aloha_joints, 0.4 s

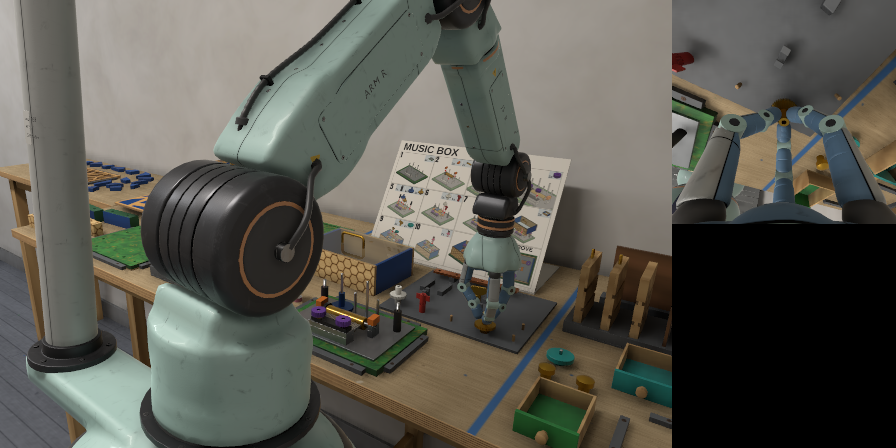R joints 4 43 97 0 36 85, 525 -34 43, 0 -1 -100, 2 -100 1, 8, tips 0 -12 147, 10 6 147, -10 6 146. Torso joints 322. Base. Camera -289 -337 466, 75 59 -30, 62 -78 1
[0.062, 0.743, 1.697, -0.003, 0.637, 1.487, 0.06, 0.000, -0.012, 0.147, 0.010, 0.006, 0.147, -0.010, 0.006, 0.146, 0.322, 0.000, 0.000, 0.000]

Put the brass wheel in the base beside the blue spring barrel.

[0.055, 0.660, 1.709, -0.004, 0.708, 1.491, 0.00, 0.000, -0.009, 0.145, 0.005, 0.003, 0.145, -0.006, 0.003, 0.144, 0.322, 0.000, 0.000, 0.000]
